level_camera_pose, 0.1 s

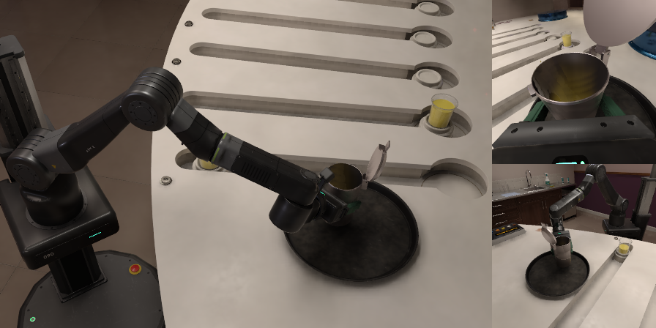R 240 998 897, 63 46 63, 70 1 -71, 86. Camera 1114, 0 70 71, 100 0 0
R560749474563546563570501429086

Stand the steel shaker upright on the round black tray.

R564755471565546561569500427076
